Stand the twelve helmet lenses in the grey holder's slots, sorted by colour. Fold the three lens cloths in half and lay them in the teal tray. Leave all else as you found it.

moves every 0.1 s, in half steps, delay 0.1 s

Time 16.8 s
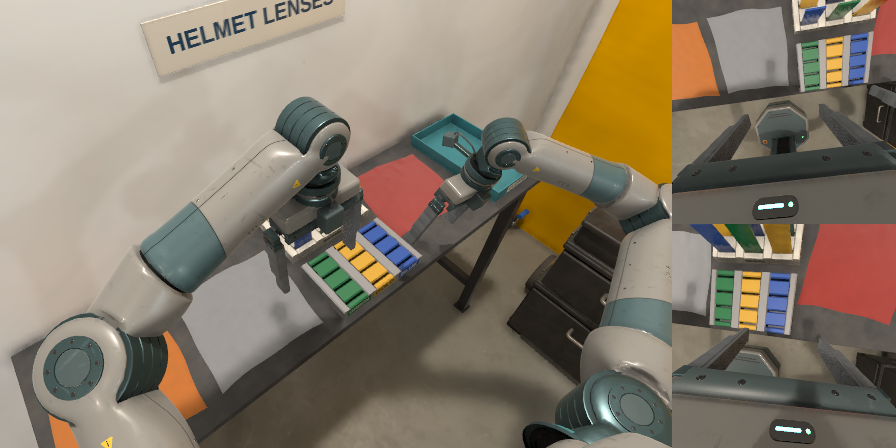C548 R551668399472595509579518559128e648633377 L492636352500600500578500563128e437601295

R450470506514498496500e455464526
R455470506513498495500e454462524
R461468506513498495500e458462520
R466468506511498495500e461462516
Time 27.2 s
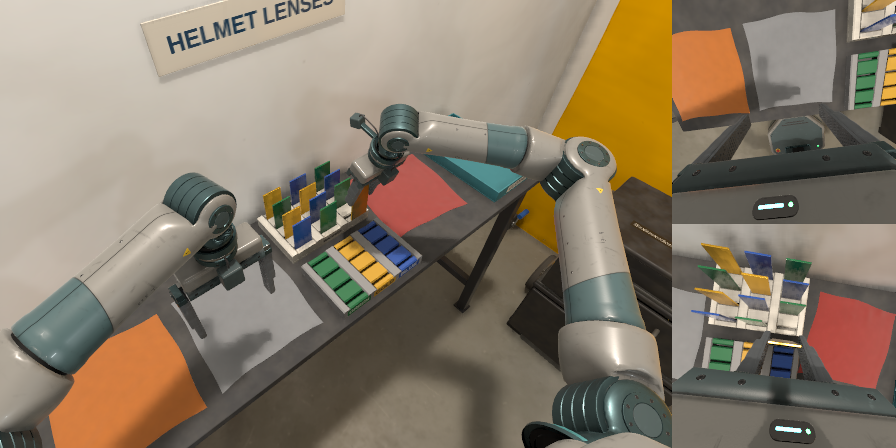C548 R515671424479594528579500562051e612619391 L455658343500600500578500563128e412604271

R463500433
R463502438
R468508444
R474514455
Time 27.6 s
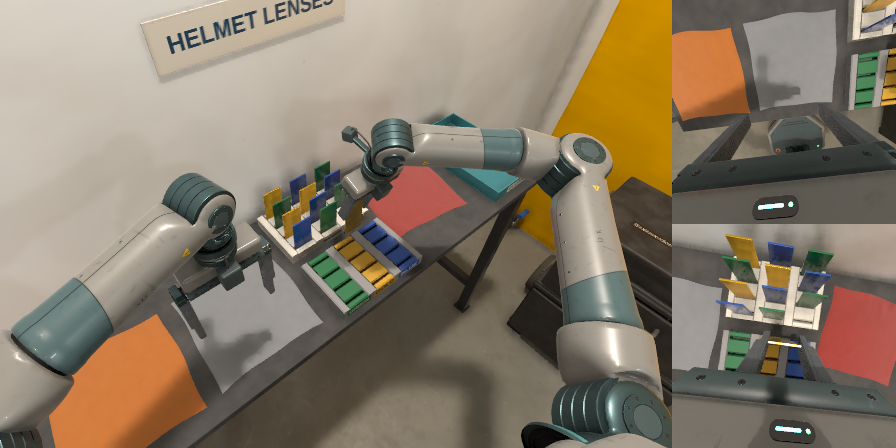C548 R509672413479594527579499562051e607617392 L455658343500600500578500563128e412604271

R483518470
R491520484
R497514493
R498508496
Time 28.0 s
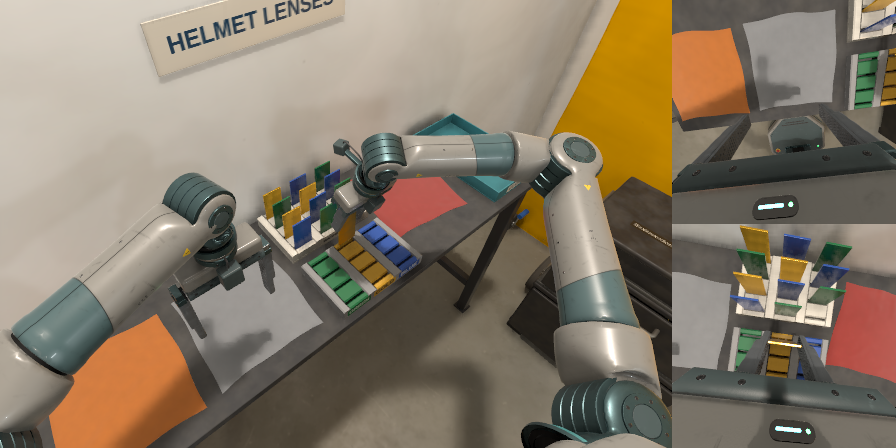C548 R506675409479594527579500562051e605619392 L455658343500600500578500563128e412604271

hold
hold
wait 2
R499502498
R499506498
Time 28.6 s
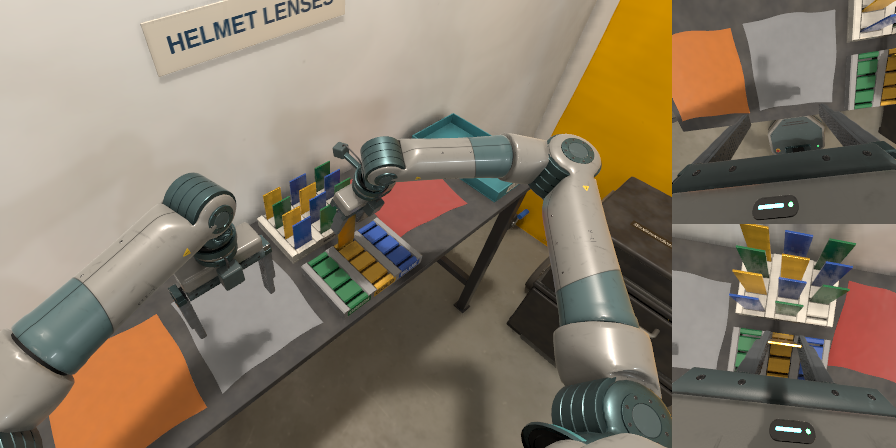C548 R506676409479594527578500562051e605619392 L455658343500600500578500563128e412604271

R501510497
R500512496
R500512496
R498512496
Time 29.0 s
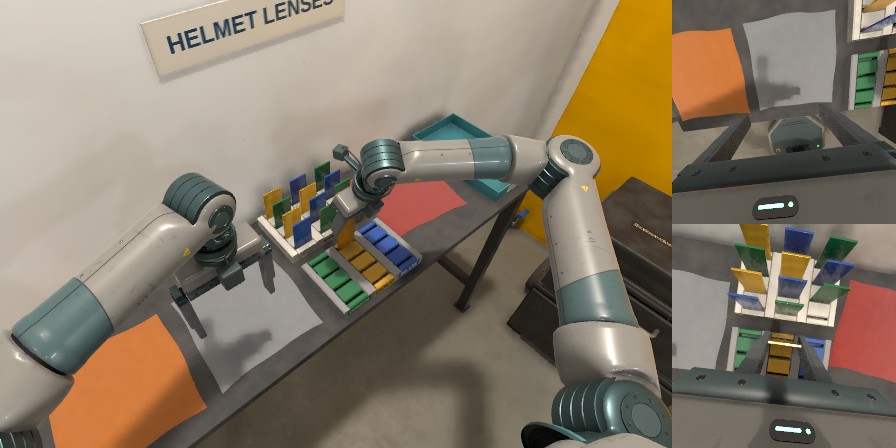C548 R506678409479594527578500562051e605620393 L455658343500600500578500563128e412604271

R499512498
R499512498500498500500
R501512497
R501512497
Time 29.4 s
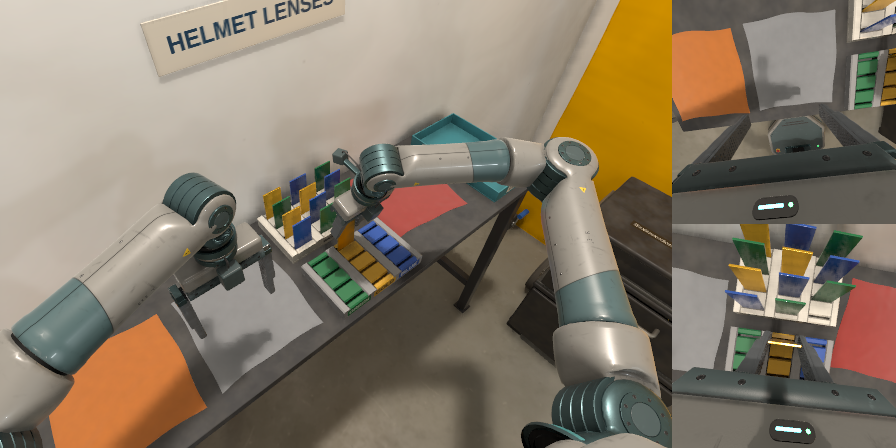C548 R506680409479594527578500562051e605621393 L455658343500600500578500563128e412604271

R501512497
R501512497
R499512498
R499510498
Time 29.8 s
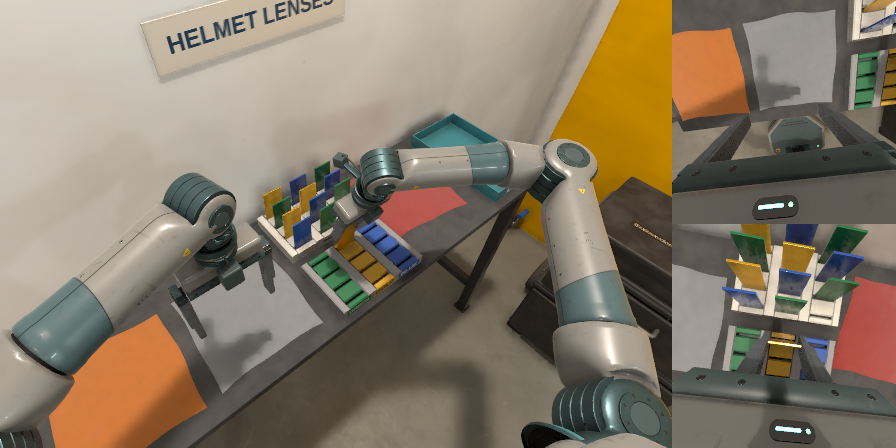C548 R506683409479594527578500563051e605623393 L455658343500600500578500563128e412604271

hold
R501498497
hold
hold
